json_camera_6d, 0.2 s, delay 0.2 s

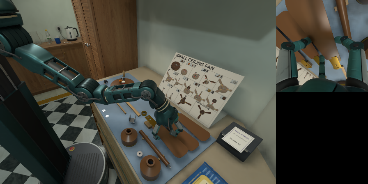R 129 183 611, 12 77 62, -91 -17 38, 72, tips 0 -42 153, 41 24 152, -37 21 153. Base. Camera 566, -2 -81 -58
{"arm": {"position": [0.129, 0.183, 0.611], "rotation": [-0.401, 0.613, -0.681, -0.908, -0.170, 0.383], "gripper": 0.072, "thumb": [0.000, -0.042, 0.153], "index": [0.041, 0.024, 0.152], "middle": [-0.037, 0.021, 0.153]}, "base": [0.000, 0.000, 0.000]}

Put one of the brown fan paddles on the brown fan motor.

{"arm": {"position": [0.128, 0.178, 0.607], "rotation": [-0.401, 0.613, -0.681, -0.909, -0.171, 0.381], "gripper": 0.057, "thumb": [0.000, -0.041, 0.153], "index": [0.036, 0.021, 0.152], "middle": [-0.036, 0.021, 0.153]}, "base": [0.000, 0.000, 0.000]}
